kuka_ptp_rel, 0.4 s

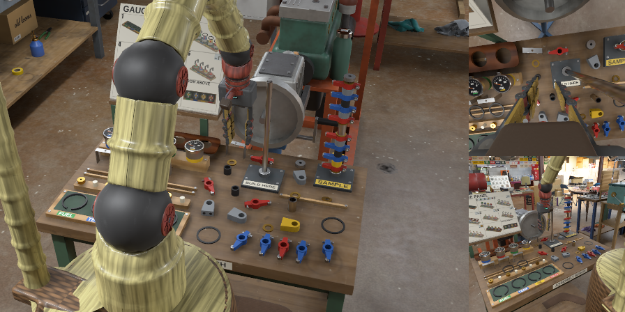R joints -7 27 25 85 -1 36 5, 674 74 923, 11 0 -99, 5 -100 1, 39. Torso joints 251. Camera -550 -412 1806, 75 31 -59, 39 -92 2

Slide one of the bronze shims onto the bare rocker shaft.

PTP_REL {A1 -2.04, A2 12.45, A3 -3.16, A4 -12.05, A5 0.81, A6 7.29, A7 2.33}
